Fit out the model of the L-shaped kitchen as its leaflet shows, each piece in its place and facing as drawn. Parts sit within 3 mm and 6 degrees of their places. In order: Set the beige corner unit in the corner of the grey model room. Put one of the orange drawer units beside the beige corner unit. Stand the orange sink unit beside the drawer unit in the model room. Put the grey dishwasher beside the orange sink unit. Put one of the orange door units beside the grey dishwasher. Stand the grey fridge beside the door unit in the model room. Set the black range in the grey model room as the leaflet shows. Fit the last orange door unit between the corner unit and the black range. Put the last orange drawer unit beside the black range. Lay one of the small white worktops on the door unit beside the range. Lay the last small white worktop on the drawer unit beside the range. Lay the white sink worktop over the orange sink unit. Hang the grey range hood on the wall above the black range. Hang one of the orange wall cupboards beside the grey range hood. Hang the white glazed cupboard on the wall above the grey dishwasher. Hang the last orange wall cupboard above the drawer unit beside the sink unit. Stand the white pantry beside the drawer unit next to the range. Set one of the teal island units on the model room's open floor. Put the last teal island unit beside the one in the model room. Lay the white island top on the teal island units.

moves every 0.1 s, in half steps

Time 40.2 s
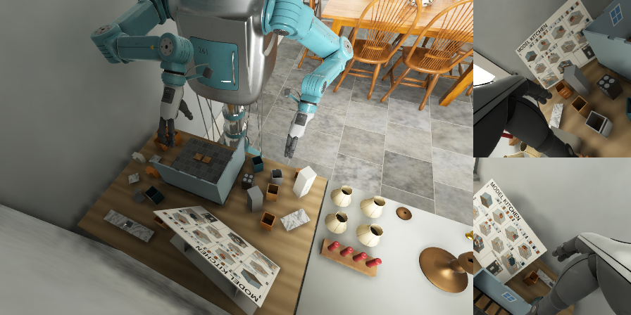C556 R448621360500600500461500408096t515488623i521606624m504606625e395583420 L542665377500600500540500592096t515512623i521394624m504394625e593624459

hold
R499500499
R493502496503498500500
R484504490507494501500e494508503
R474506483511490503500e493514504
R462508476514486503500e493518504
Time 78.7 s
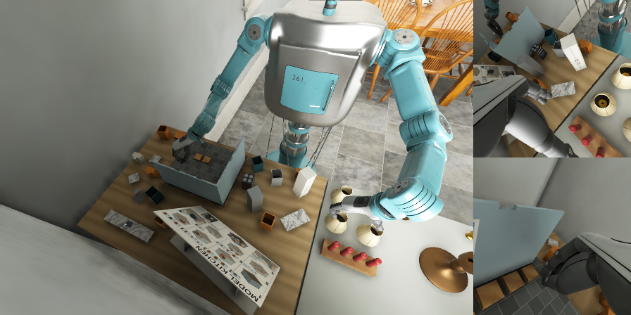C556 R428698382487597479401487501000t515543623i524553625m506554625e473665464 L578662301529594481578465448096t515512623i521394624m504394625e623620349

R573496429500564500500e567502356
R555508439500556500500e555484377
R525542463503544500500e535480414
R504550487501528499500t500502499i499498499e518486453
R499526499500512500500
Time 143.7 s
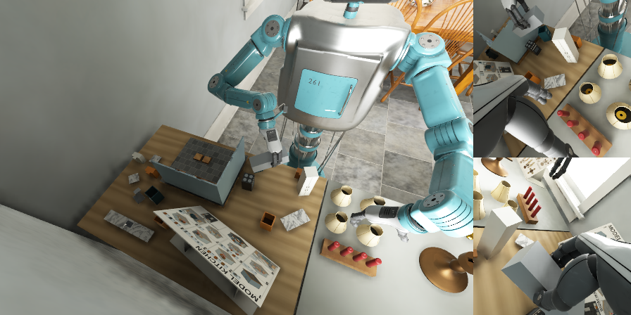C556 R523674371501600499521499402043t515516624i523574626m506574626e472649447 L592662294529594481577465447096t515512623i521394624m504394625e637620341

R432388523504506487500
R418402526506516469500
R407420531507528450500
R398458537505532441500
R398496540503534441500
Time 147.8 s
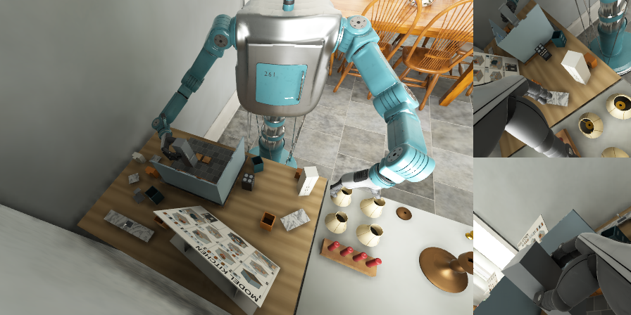C556 R425690392592500460460500408043t514516624i523574625m506574625e434662481 L584662322533594489588465469096t515512623i521394624m504394625e615620379

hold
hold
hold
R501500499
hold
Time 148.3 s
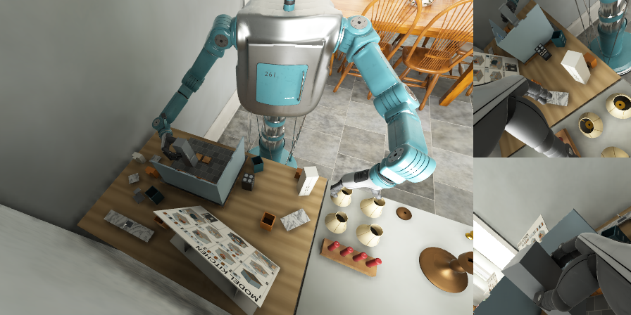C556 R425690392592500460460500408043t514516624i523574625m506574625e434662481 L584662322533594489588465469096t515512623i521394624m504394625e615620379

hold
hold
R500512503
R499526504500502500500
R499536504
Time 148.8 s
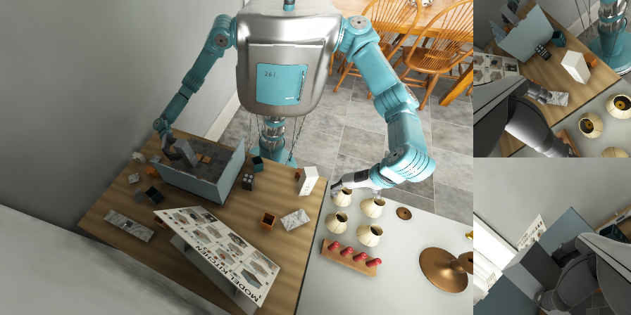C556 R425693392591500459459500409043t514516624i523574625m506574625e435663480 L584662322533594489588465469096t515512623i521394624m504394625e615620379

R499538504
R500524503
R500508500
hold
hold
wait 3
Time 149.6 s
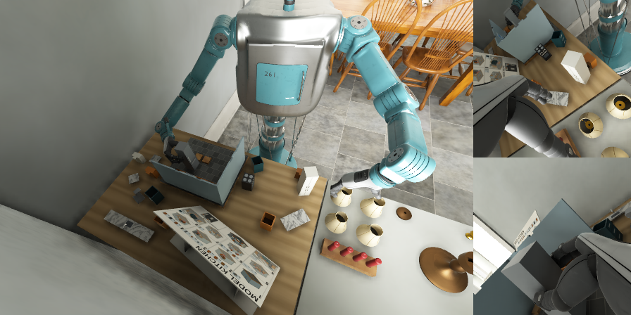C556 R425698393591500459459500409043t514516624i523574625m506574625e435664476 L584662322533594489588465469096t515512623i521394624m504394625e615620379

R497500500
hold
hold
hold
R497490500506502508500
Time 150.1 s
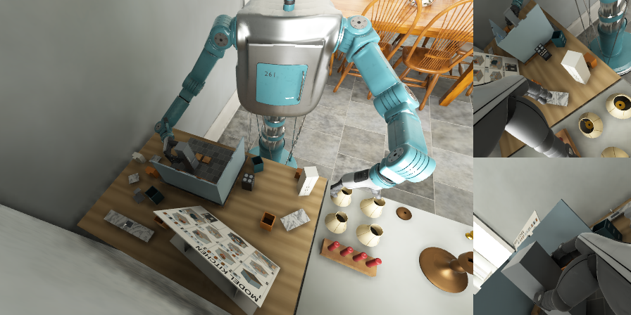C556 R425698393591500459459500409043t514516624i523574625m506574625e435664475 L584662322533594489588465469096t515512623i521394624m504394625e615620379

R494484503510502518500
R494492503511502520500
R496504501509502517500
R497506500504502510500
hold
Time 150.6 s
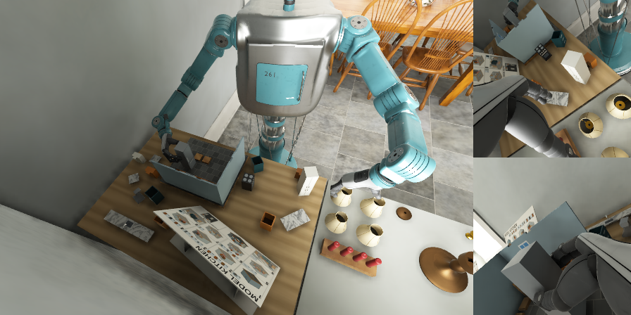C556 R423697393589516458457501410043t514516624i523574625m506574625e433661483 L584662322533594489588465469096t515512623i521394624m504394625e615620379

hold
R500500500500500500500
hold
R500508500501500501500
R500516500
R500520500501500501500
R500518500
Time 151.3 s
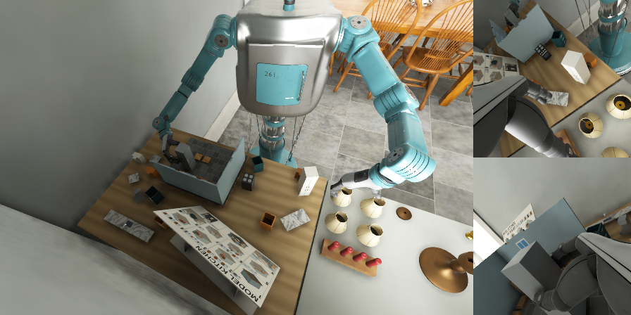C556 R423700393589517458457502410043t514516624i523574625m506574625e434662481 L584662322533594489588465469096t515512623i521394624m504394625e615620379

R500512500
R500510500
hold
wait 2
R499500501t501510499i500495499m500496499
Rt501500500i500499500m500499500
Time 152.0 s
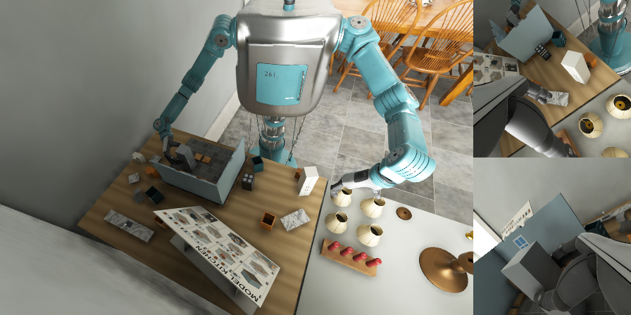C556 R423702393589518458457502410043t514516624i524574625m506574625e434662480 L584662322533594489588465469096t515512623i521394624m504394625e615620379

R499500501t500499500i500501500m500501500
R494500503t500499500i500502500m500502500
R476496510501500501500t500499500i500503500m500503500
R459490519504500507500t500498500i500503500m500503500
R462472516513498527500t500493500i500509500m500508500e463462540
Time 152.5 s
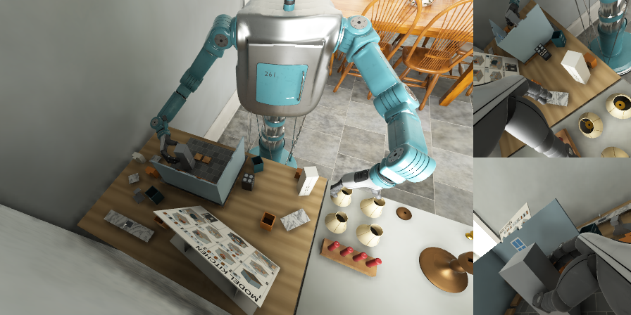C556 R418702395589520458457502410050t514513624i524577626m506578626e432661480 L584662322533594489588465469096t515512623i521394624m504394625e615620379

R476454510521498547500t501490500i500512500m500511500e455438574
R493444504526498556500t501493500e448416581
R503442500527498558500
R511446494526498559500
R520450491526498559500e434358516
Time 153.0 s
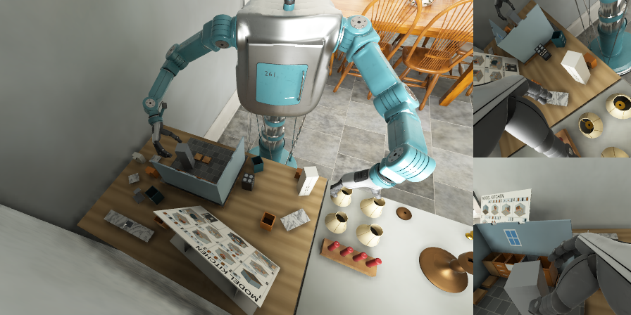C556 R415690397567568470457502410069t515505624i524589626m506588626e417636497 L584662322533594489588465469096t515512623i521394624m504394625e615620379

R528458489521498552500e446376489
R535466487519496544500e470426482
R531470489520496542500e489478486
R531468486521498549500e491502475
R534468483523500557500e480482443
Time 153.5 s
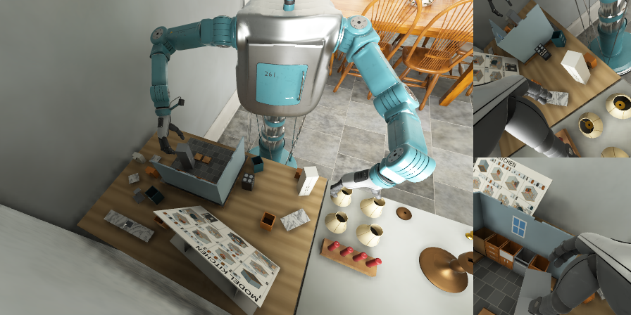C556 R422682394530595489460502408069t515505624i524589626m506589626e409620493 L584662322533594489588465469096t515512623i521394624m504394625e615620379

R535478482520500551500e469436412
R534490483516500541500e470396388
R521498490509500523500e486420418
Re494468466
hold
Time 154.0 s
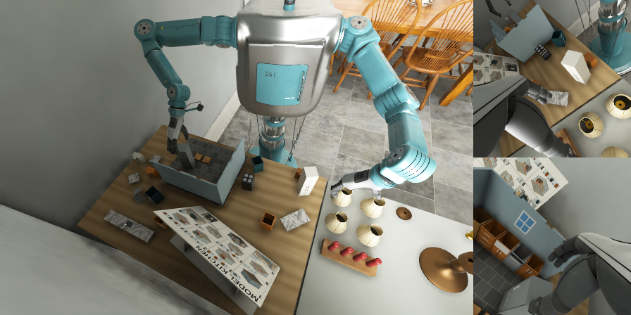C556 R428679392500600500460500409069t515505624i524589626m506589626e404603474 L584662321533594489588465469096t515512623i521394624m504394625e615620379

R499500501500500500500
hold
R500496500500498500500
R500478500500490500500
R499460501500482500500
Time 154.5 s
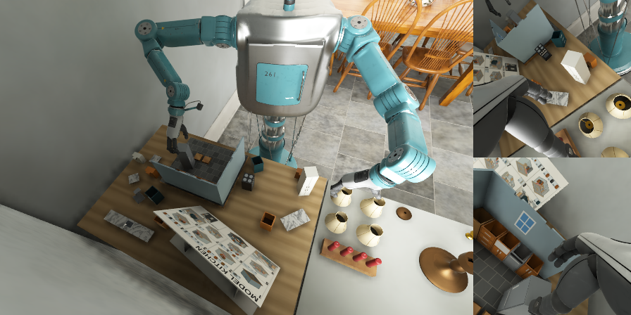C556 R428677392500600500462500407069t515505624i524589626m506589626e404605476 L584662322533594489588465469096t515512623i521394624m504394625e615620379

R496466510500472500500
R492486517500468500500
R492520514500470500500
R496544507500474500500
R499536501
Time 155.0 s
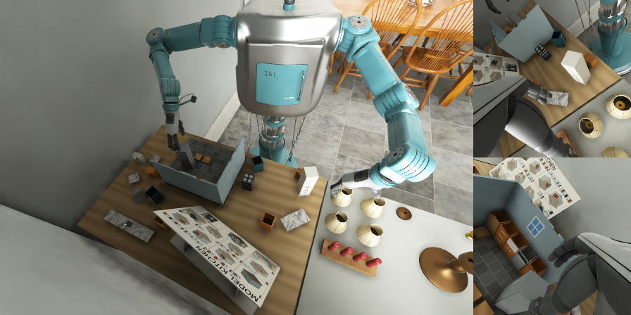C556 R426677395500600500487500401069t515505624i524589626m506589626e407617487 L584662322533594489588465469096t515512623i521394624m504394625e615620379

R500514500500496500500
hold
hold
hold
R500526500t500503500i500498500m500497500e500506497
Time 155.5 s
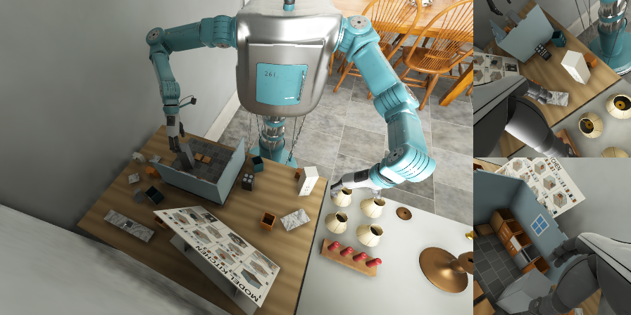C556 R426679395500600500489500401069t515505624i524589626m506589626e407617487 L584662322533594489588465469096t515512623i521394624m504394625e615620379

R500550500499500499500t500505500i500496500m500495500e499502490
R500550500t500505500i500496500
R500536500t500505500i500496500m500495500
R500520500t500504500i500495500m500495500
Rt500504500m500495500
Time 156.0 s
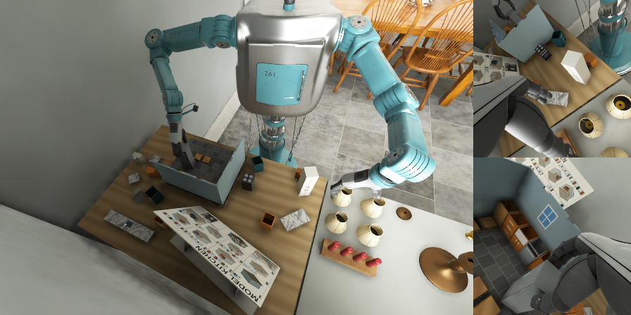C556 R426689395500600500489500401055t515511624i524582626m506581626e406617484 L584662322533594489588465469096t515512623i521394624m504394625e615620379

Rt500504500i500495500m500495500
Rt500504500i500495500m500495500
Rt500504500i500495500m500494500
Rt500504500i500495500m500495500
Rt500499500i500495500m500500499
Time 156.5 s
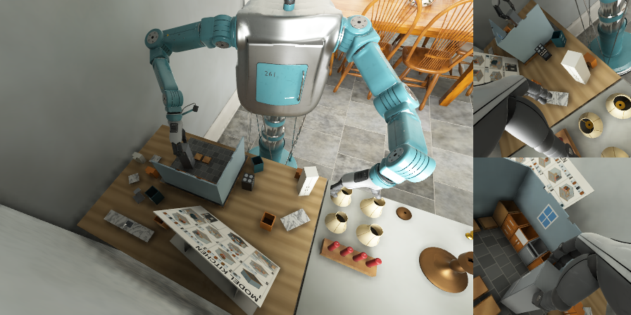C556 R426689395500600500489500401046t516515625i524575626m506575626e406617484 L584662322533594489588465469096t515512623i521394624m504394625e615620379

Ri500494500
Rt500505499i500498499m500497499
Rt501514498i499497499m500493499
Rt501521497i499494499m500490498
Rt501520497i499492499
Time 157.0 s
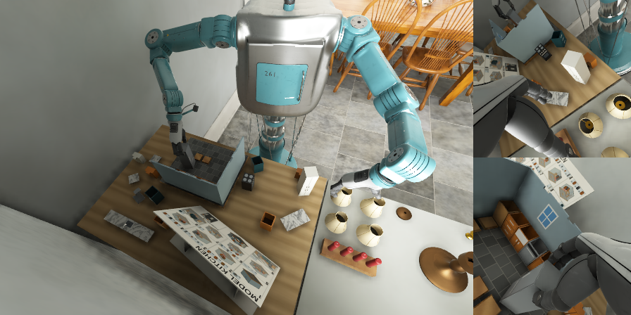C556 R426689395500600500489500401043t516516624i524575625m506574625e406617484 L584662322533594489588465469096t515512623i521394624m504394625e615620379

Ri499490499m500490498
Ri499490498m500489497e507524510
R499500499e517554520
Re527572524
Re533576521
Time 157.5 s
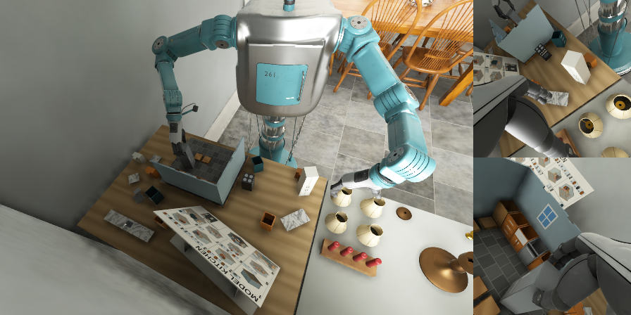C556 R426689394501600500489500401043t516516624i523574625m506574625e410627488 L584662322533594489588465469096t515512623i521394624m504394625e615620379

Re538578518
Re544578513
Re548578506
Re551576500
Re555574496
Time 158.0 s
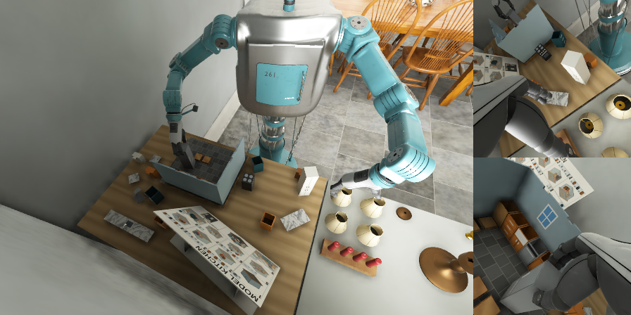C556 R426689394501600500489500401043t516516624i523574625m506574625e422647490 L584662322533594489588465469096t515512623i521394624m504394625e615620379

Re551560491
hold
R500500500
hold
hold
R490480499500490500500e487490496
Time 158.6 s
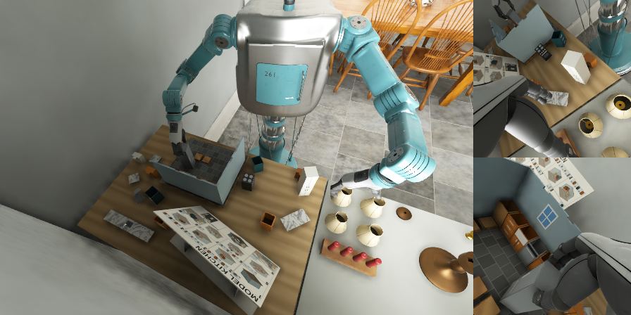C556 R426689394500600500489500401043t516516624i523574625m506574625e428655489 L584662322533594489588465469096t515512623i521394624m504394625e615620379

R479462499500478500500
R462466496500460500500
R448484493501442501500
R443492492500434500500e457452466
R446496489500432500500e466464452
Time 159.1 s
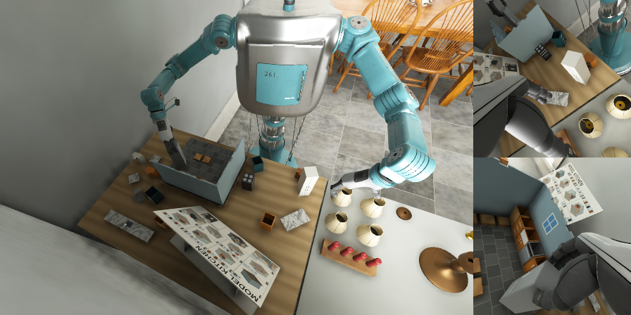C556 R416683393500600501529500404043t516516624i523574625m506574625e418644485 L584662322533594489588465469096t515512623i521394624m504394625e615620379

R452498486500432500500
R456498479499432501500
R467498468499432501500
R484502456500434500500
R501510450500440500500
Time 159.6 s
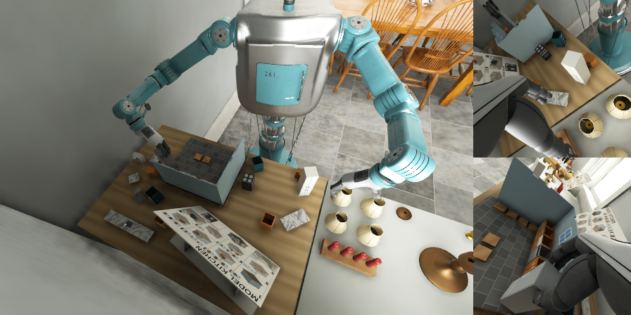C556 R406683386500600500580500439043t516516624i523574625m506574625e413638462 L584662322533594489588465469096t515512623i521394624m504394625e615620379

R513516453499450501500
R510512470499472501500
R504504487499490501500
hold
hold
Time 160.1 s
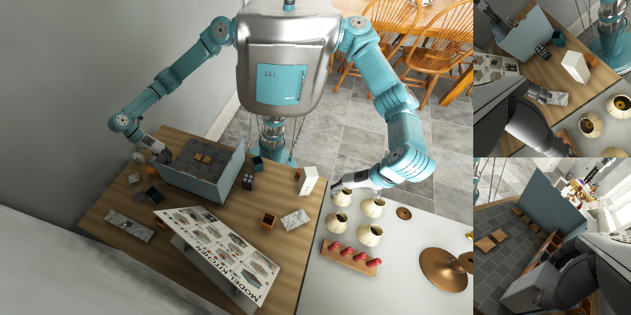C556 R408685380500600500592500460043t516516624i523574625m506574625e416638448 L584662322533594489588465469096t515512623i521394624m504394625e615620379

R506502489499502501500
R510506479
R508506483
R503504494
R500502500
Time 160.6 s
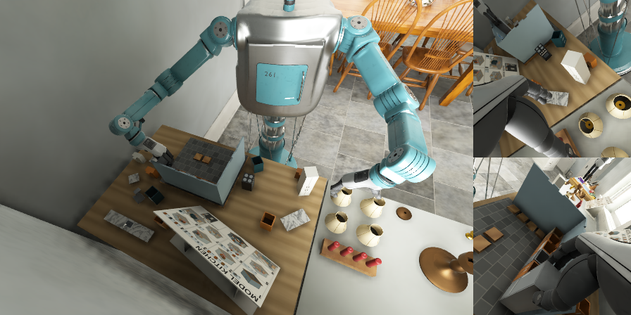C556 R409687377499600499591500460043t516516624i523574625m506574625e417639446 L584662322533594489588465469096t515512623i521394624m504394625e615620379

R500502500
R500506500
R500510500
R500512500
R500510500
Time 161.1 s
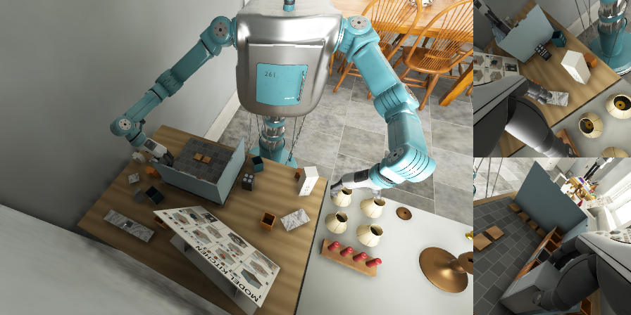C556 R409689377500600499591500460043t516516624i523574625m506574625e418639446 L584662322533594489588465469096t515512623i521394624m504394625e615620379

R500506500
Ri500492499
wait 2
Rt500510499i499496499m500495499
R500500500t499500500i499500500m500499500
Rt500499500i500501500m500501500
R500494500t500499500i500502500m500502500
R500472500499502499500t500499500i500502500m500502500
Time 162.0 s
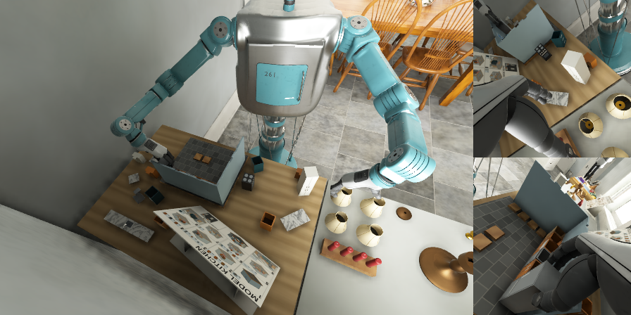C556 R409688377500600499591500459047t516513625i524576626m506576625e418639446 L584662322533594489588465469096t515512623i521394624m504394625e615620379

R500444500497504500500t500498500i500503500m500503500
R506412500497514503500t500493500i500509500m500509500
R516394499497526503500t500490500i500512500m500512500
R557412494496534501500t500493500
R599442488494538503500
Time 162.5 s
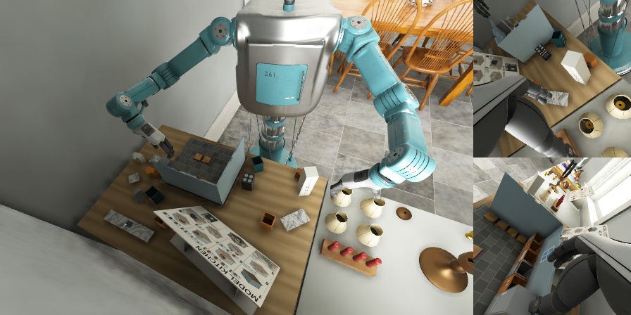C556 R417666376496600496581501441068t515505625i524588626m507588625e413636453 L584662322533594489588465469096t515512623i521394624m504394625e615620379

R624468486494540503500m500502500
R630482483494542503500
R633492483494544503500
R633498483496546504500e532542470
R633500483494548506500e549550445
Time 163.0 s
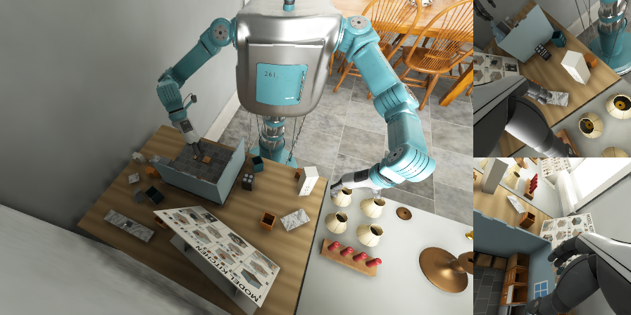C556 R452663371489599495552501414069t515504625i524588626m507589625e417643455 L584662322533594489588465469096t515512623i521394624m504394625e615620379

R633502483494548506500e566552425
R631506481494548506500
R631512481497548506500
R629522481497548506500
R623534481499546507500
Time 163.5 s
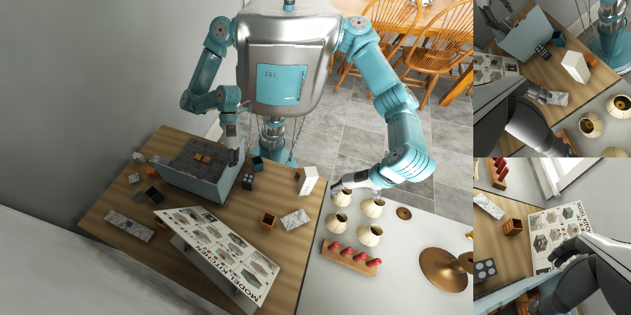C556 R486667366481598499510500400069t515504625i524588626m507589625e441656432 L584662322533594489588465469096t515512623i521394624m504394625e615620379

R606558484499544507500
R586584487499542507500
R549610493499538507500
R518622496500534506500
R500618500500528506500
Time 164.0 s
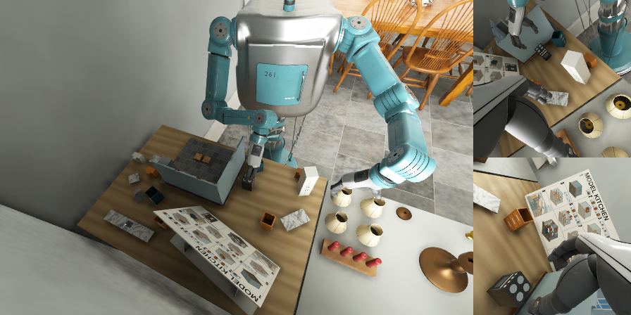C556 R502692364476597507474500403069t515504625i524588626m507589625e464664428 L584662322533594489588465469096t515512623i521394624m504394625e615620379

R496600501500520503500e516518524
R494558500
R494520500500502500500
hold
hold
